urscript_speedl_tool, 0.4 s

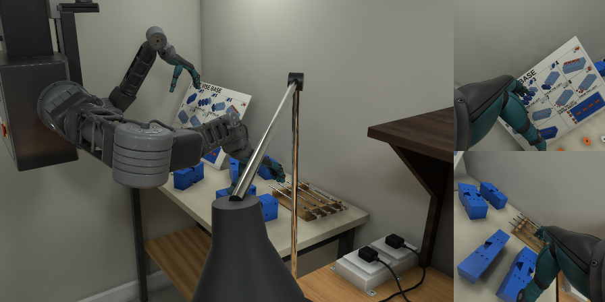R 76 497 1054, 0 100 0, 84 0 55, 96, tips 15 -34 109, 21 127 109, 4 128 110, -12 129 107. L -165 324 1612, 0 100 0, -83 0 -56, 96, tips 15 12 123, 21 -106 124, 4 -106 125, -13 -107 122. Base. Camera 595, 0 34 94, 100 0 0

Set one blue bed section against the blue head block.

speedl(in_tool([-0.007, 0.001, 0.069, 0.01, -0.02, 0.03]), a=5) # right
rq_move(0) # right
set_thumb([0.000, 0.000, 0.000]) # right
set_index([0.000, 0.000, 0.000]) # right
set_middle([0.000, 0.000, 0.000]) # right
set_ring([0.000, 0.000, 0.000]) # right
speedl(in_tool([0.000, 0.000, 0.000, 0.00, 0.00, 0.00]), a=5) # left
rq_move(0) # left
set_thumb([0.000, 0.000, 0.000]) # left
set_index([0.000, 0.000, 0.000]) # left
set_middle([0.000, 0.000, 0.000]) # left
set_ring([0.000, 0.000, 0.000]) # left
set_base([0.000, 0.000, 0.000])
